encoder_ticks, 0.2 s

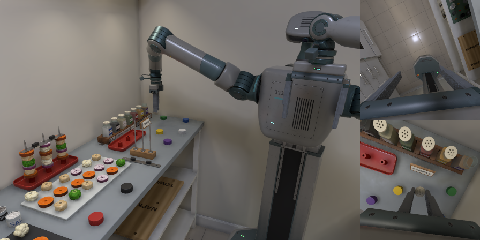R joints 137 49 84 97 -120 -59 -76, 47 -799 114, 0 1 -100, -88 -47 -1, 35. L joints 115 29 -71 129 -53 98 -73, 349 94 329, 0 0 -100, 0 -100 0, 128. Torso joints 709. Base. Camera 1161 207 563, -76 -56 -32, -60 80 2
3604,2601,3002,3147,679,1377,1183,35,3359,2377,1242,3520,1449,3165,1218,128,709,0,0,2048

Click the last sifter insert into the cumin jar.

3607,2699,2936,2939,673,1274,1362,31,3359,2377,1242,3520,1448,3165,1218,128,710,0,0,2048
